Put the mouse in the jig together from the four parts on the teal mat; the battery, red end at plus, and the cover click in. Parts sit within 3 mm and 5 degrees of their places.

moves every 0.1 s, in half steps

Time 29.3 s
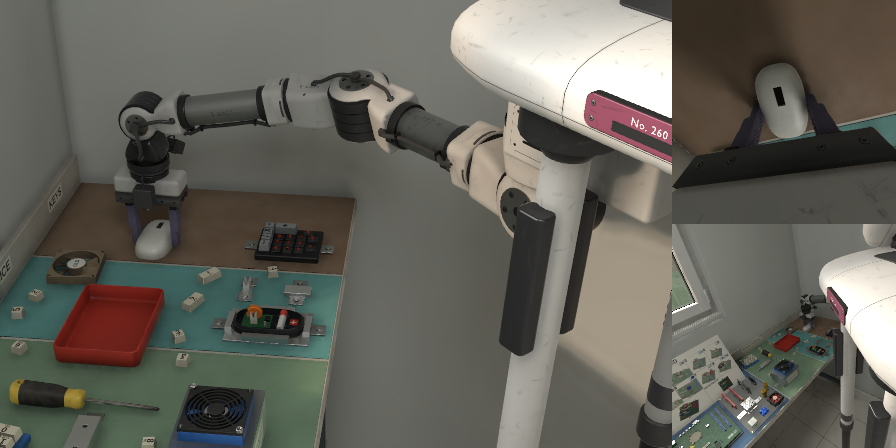C531 R426723606500600500599500484058e511650583

hold
R501482499500498500500
R504464496500492500500
R521446478500478500500
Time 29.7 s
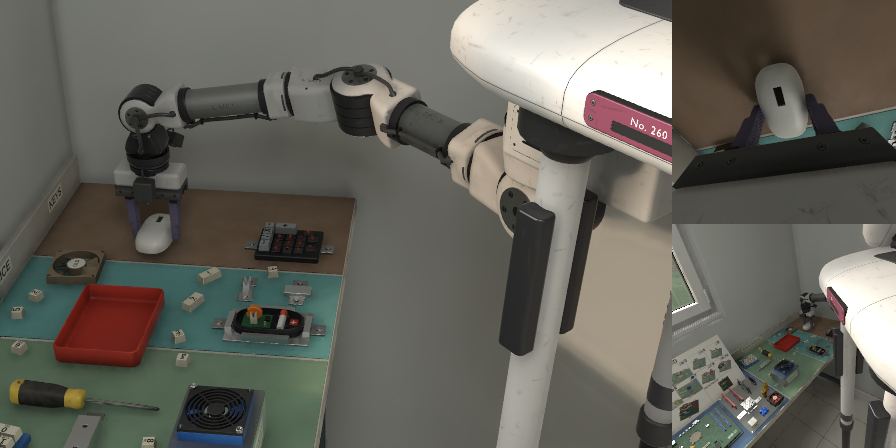C531 R426719605500600500599500487058e512648583

R541446453500464500500
R559460431499450501500
R571480420497438500500
R574494415499430499500
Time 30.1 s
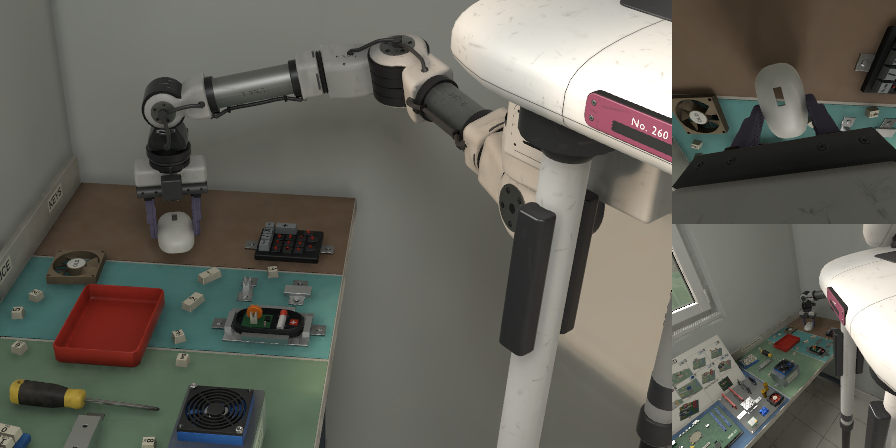C531 R438712592499600501597501524058e526639592

R574496415499428499500
R572498416499426499500
R572498419499424499500e549482517
R571498417499424499500e542482513
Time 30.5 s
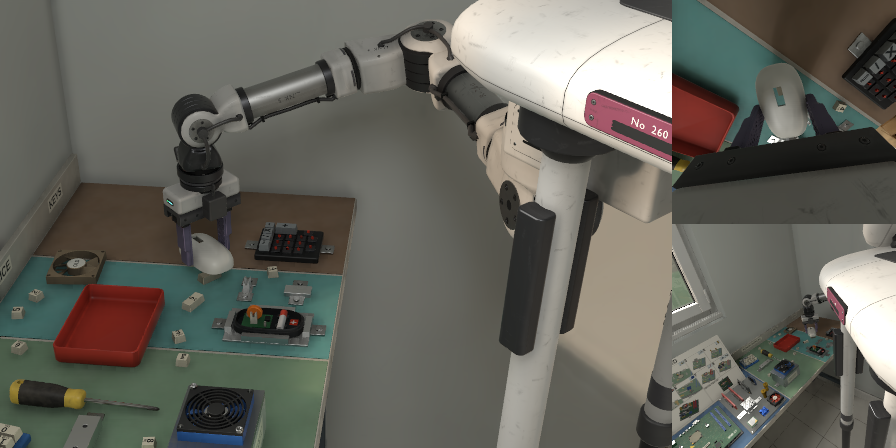C531 R453712575500600501572500569058e537636596

R571496417499426499500e541482511
R574498415499428499500
R575498416499430499500
R575500416500440500500
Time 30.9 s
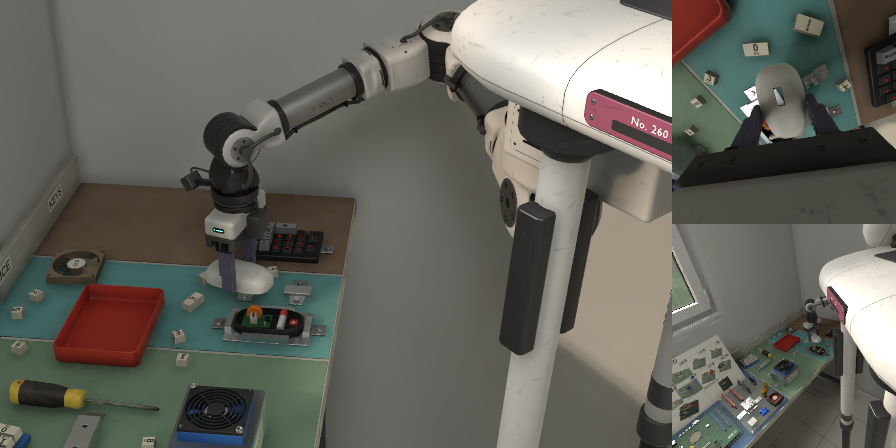C531 R467711558500600501531499595058e544632598

R568500420499450501500
R552506438497466500500
R535510459499480499500
R518508481
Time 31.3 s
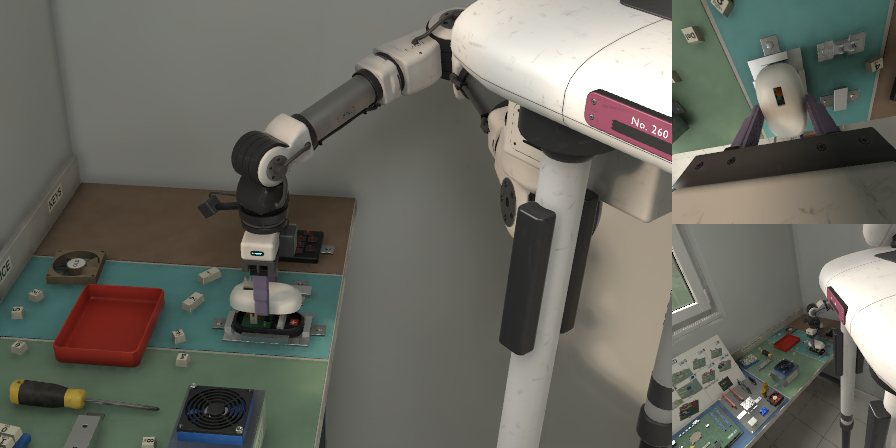C531 R477713547499600501510499600058e547632599

hold
hold
R500500500
hold
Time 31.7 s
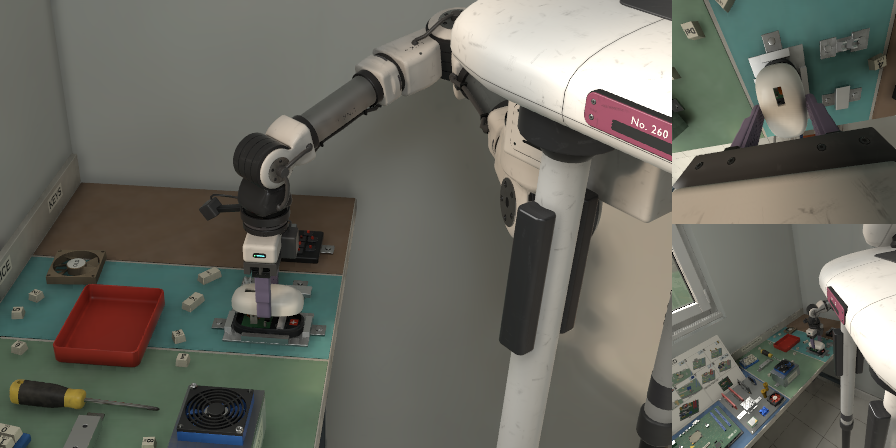C531 R477713546500600501510500600058e547632599

hold
hold
hold
hold
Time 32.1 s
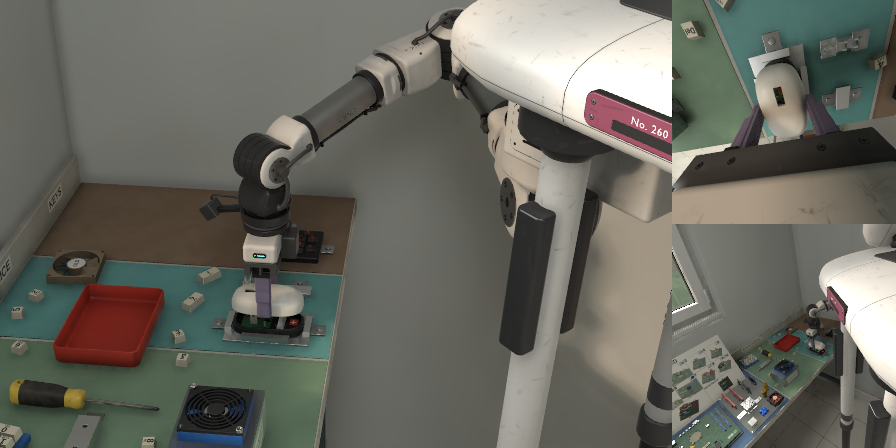C531 R477713546500600501510500600058e547632599

hold
R500510500
R500520500
R500528500
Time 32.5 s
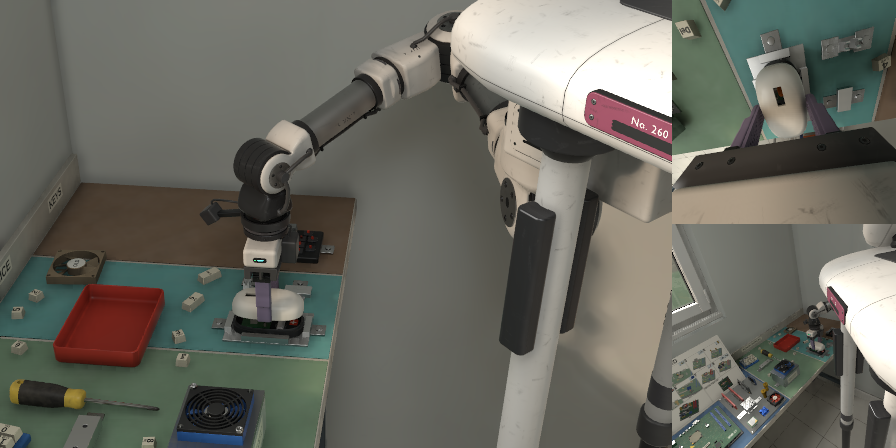C531 R477715546500600501510500600058e547633599

R500530500
R500526500
R500518500
R500514500
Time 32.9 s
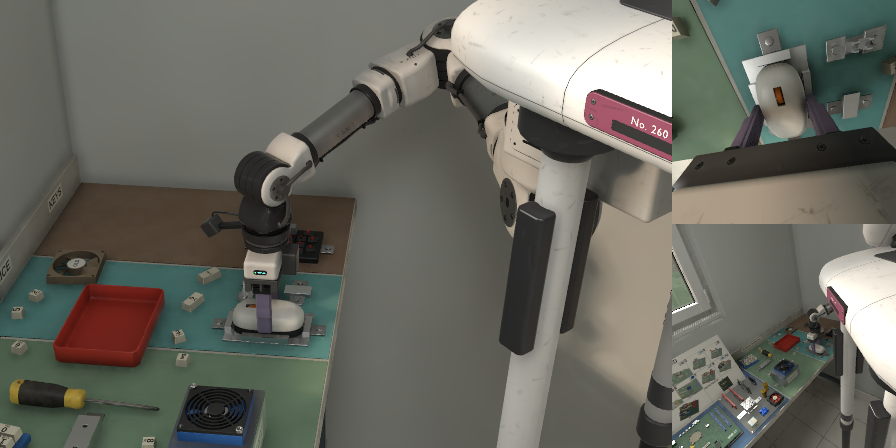C531 R477720547500600501510499600058e546636599

R500514500
R500518500
R500524500
R500524500499500499500
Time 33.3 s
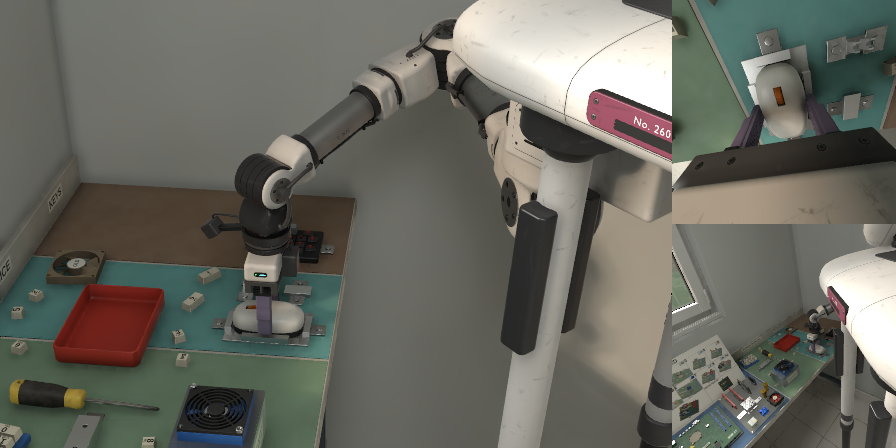C531 R477720547499600501510499600058e545636599

hold
hold
R500512500499500499512
R501504499
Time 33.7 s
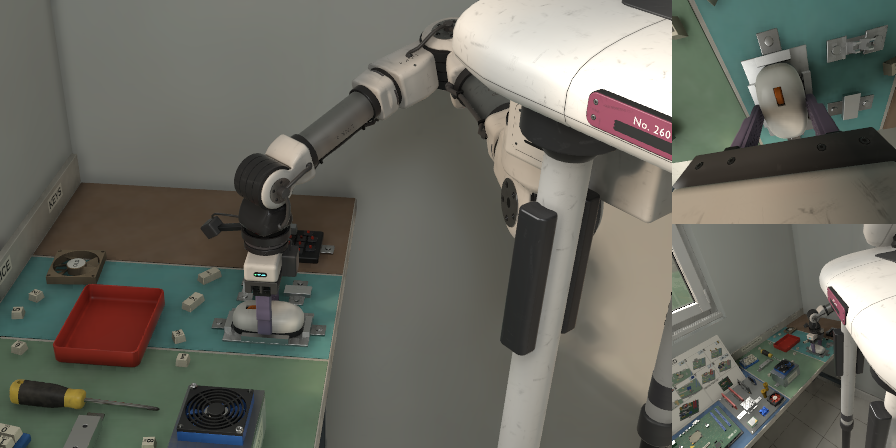C531 R477720547500600501510499600061e545636599

R501502499
hold
hold
hold
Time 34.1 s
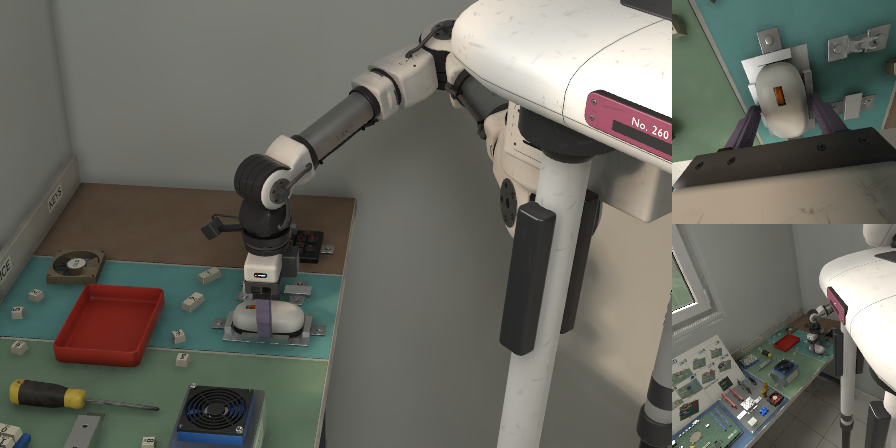C531 R477721546500600501510499600070e545636599

hold
R499480501
R499456501500500500540
R500426503
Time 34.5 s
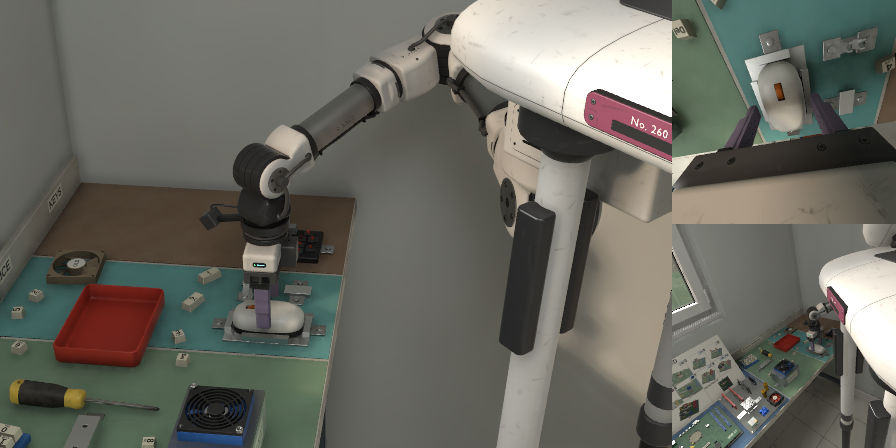C531 R477715547500600501510499600070e546634599

R500408500
R500416500
R500440500
R500470500
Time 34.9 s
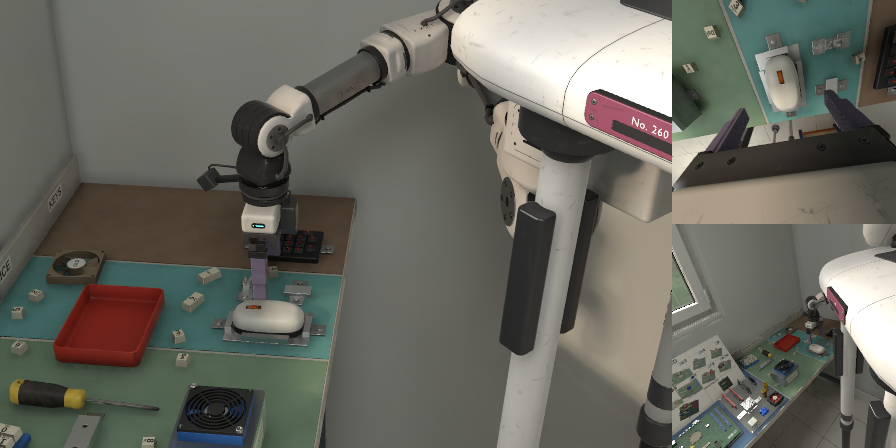C531 R477700547500600501510499600110e549626598

hold
hold
hold
hold
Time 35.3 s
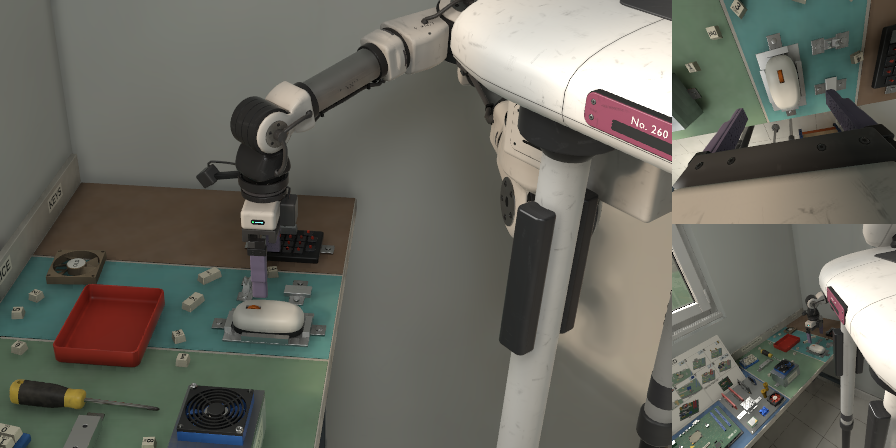C531 R477699547500600500510499600110e549625597

hold
hold
hold
hold
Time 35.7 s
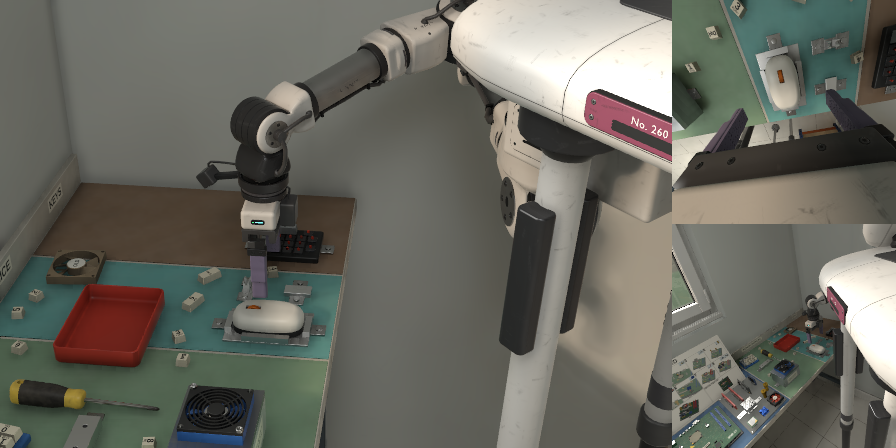C531 R477699547500600501510499600110e549625597

hold
hold
hold
hold
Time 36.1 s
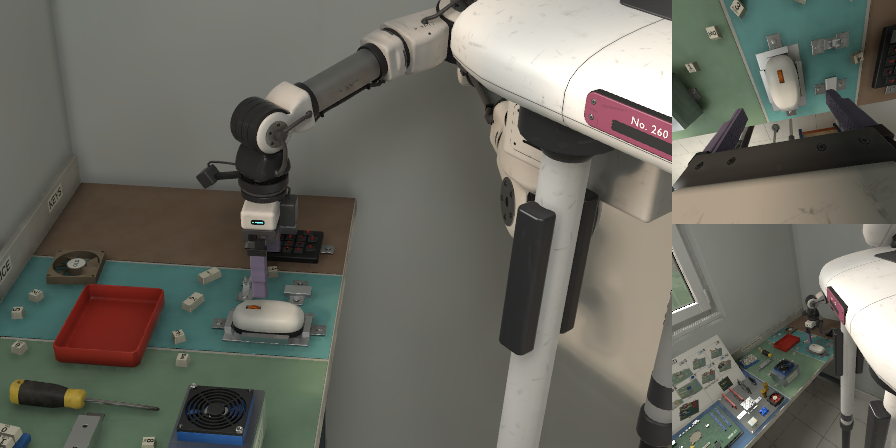C531 R477699547500600500510499600110e549625597

hold
hold
hold
hold
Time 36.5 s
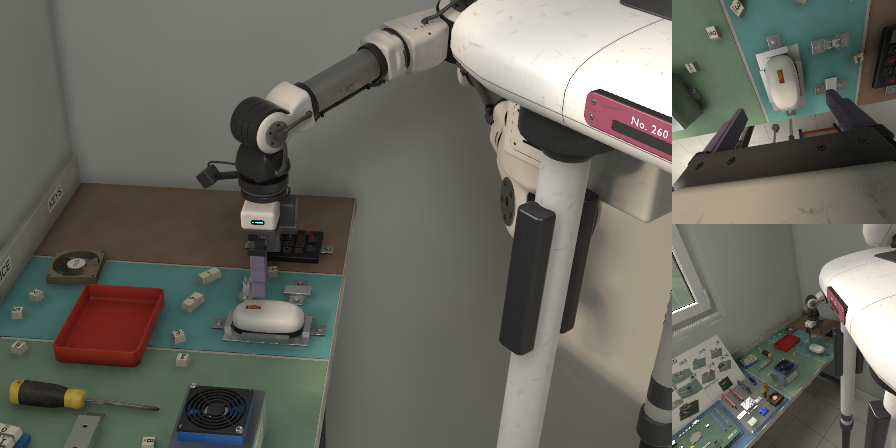C531 R477699547500600500510499600110e549625597

hold
hold
hold
hold
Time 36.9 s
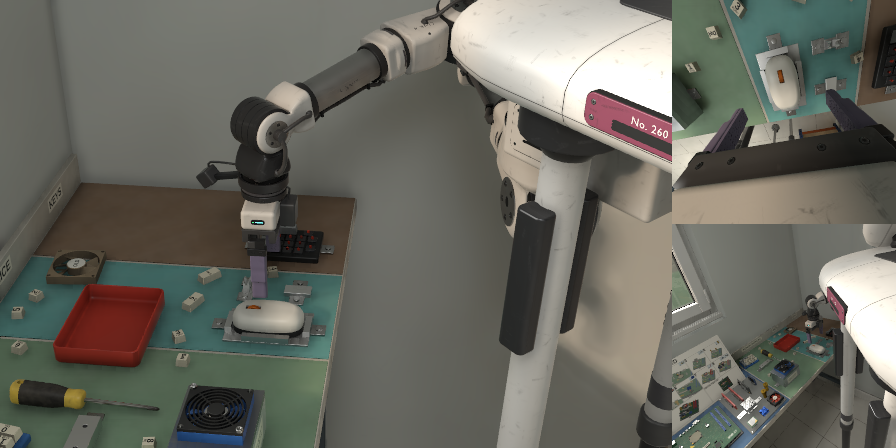C531 R477699547500600501510499600110e549625597

hold
hold
hold
hold
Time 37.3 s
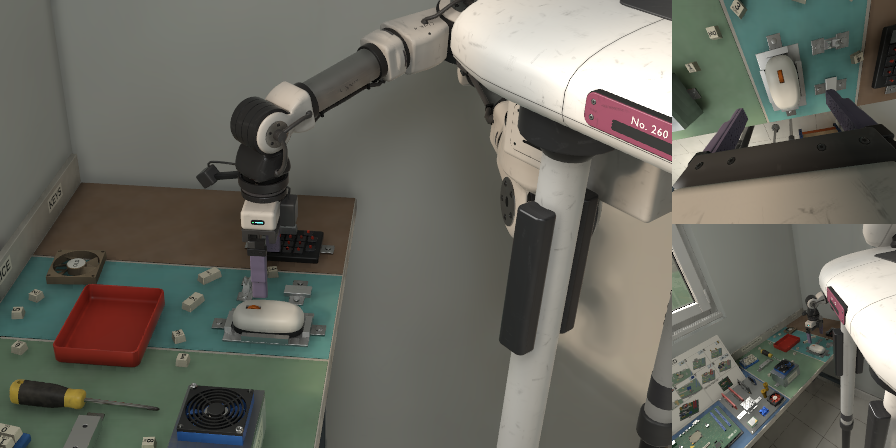C531 R477699547500600501510499600110e549625597

done
